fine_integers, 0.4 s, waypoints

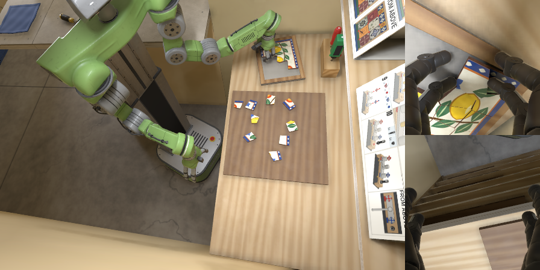R 392 -200 972, 0 0 -100, -19 98 0, 126, tips 18 -74 147, 18 74 147, -18 74 147, -18 -74 147. L 349 515 916, -12 6 -99, -89 43 13, 50, tips 18 33 147, 18 -33 147, -18 -28 147, -18 28 147. Base. Camera 754 -343 2050, -35 23 -91, 82 54 -18
39163,-19961,97225,2997,-31263,48,12610,1842,-7385,14667,1842,7366,14673,-1842,7367,14672,-1842,-7367,14673,34860,51459,91560,16335,-25917,-1734,4992,1849,3301,14680,1842,-3291,14664,-1842,-2841,14717,-1842,2794,14713,0,0,0

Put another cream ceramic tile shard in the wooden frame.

39155,-19988,97209,2997,-31251,46,12610,1843,-7381,14669,1842,7362,14675,-1842,7362,14675,-1842,-7362,14675,34902,51568,91296,16358,-25942,-1773,5001,1849,3271,14702,1842,-3323,14669,-1842,-2273,14620,-1842,2240,14614,-7,7,1
